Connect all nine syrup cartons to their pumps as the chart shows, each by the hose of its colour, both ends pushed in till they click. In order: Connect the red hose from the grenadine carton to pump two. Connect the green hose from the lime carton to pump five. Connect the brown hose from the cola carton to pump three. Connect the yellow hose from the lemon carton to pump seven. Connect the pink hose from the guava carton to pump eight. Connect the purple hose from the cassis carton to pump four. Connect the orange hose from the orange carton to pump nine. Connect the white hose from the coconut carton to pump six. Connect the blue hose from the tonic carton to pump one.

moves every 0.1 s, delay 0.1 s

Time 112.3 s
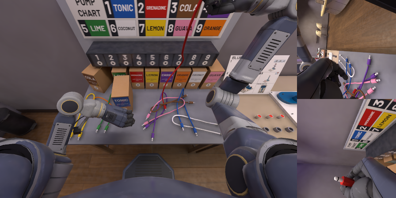C555 R534510344413461471457537582000t515543623i517551624m506545563r490544556l478542550e575592308 L475620301533580550417500555026t515481624i515425625m506456575r490460566l478461559e405624244 E500555

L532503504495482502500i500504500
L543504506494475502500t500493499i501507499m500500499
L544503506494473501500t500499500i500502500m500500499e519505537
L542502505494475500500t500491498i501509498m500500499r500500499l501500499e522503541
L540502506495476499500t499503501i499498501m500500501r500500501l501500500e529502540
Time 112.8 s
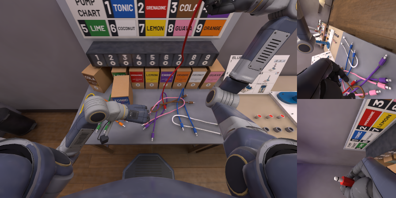C555 R534510344413461471457537582000t515543623i517551624m506545563r490544556l478542550e575592307 L493622304511586550402501519015t515474624i516431625m506457574r490460566l478461559e411626257 E500555

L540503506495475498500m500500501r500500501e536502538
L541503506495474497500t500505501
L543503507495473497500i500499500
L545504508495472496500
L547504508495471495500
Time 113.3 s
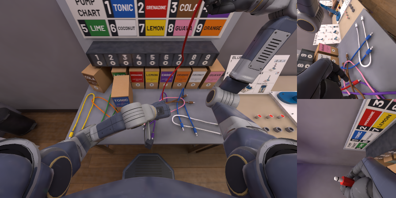C555 R534510344413461471457537582000t515543623i517551624m506545563r490544556l478542550e575592307 L516624308492591540404504471018t515476624i515430626m506457574r490460566l479461559e432626279 E500555

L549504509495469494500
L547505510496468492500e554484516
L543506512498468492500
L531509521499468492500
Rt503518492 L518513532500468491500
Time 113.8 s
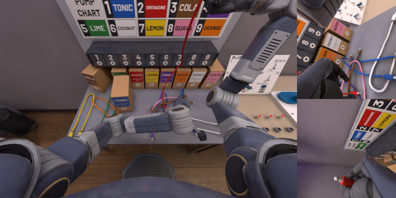C555 R534510344413461471457537582000t515543623i517551624m506545563r490544556l478542550e574592307 L540627314484595525438510423018t515476624i515430625m506457574r490460566l479461559e461618290 E500555

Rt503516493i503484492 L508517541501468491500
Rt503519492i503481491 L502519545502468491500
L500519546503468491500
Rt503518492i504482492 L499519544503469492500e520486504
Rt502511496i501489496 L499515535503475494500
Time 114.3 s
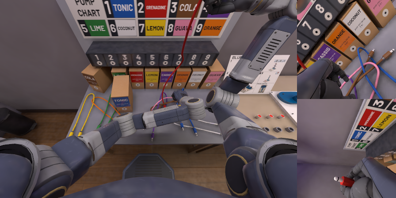C555 R534510344413461471457537582000t515542623i518551624m506545563r490544556l478542550e574592307 L544637336487597519494518402018t515476624i515430625m506457574r490460566l479461559e473614289 E500555

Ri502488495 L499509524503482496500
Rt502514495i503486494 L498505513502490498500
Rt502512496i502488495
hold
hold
